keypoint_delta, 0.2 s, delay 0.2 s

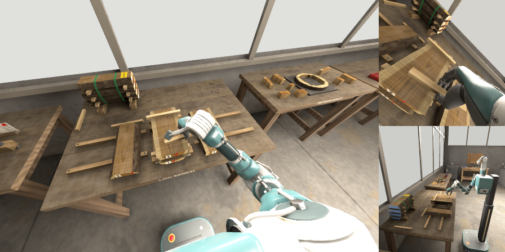R -23 492 354, -1 100 4, -40 -4 92, 13, tips 15 33 124, 24 61 125, 6 60 125, -10 42 56, -22 42 51. Base. Head -15 50. Camera 648, 0 77 64, 100 0 0

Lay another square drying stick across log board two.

R432509468494500511509501489t502517495i499492497m499491496r500500500l501499501 B500500500 E500500
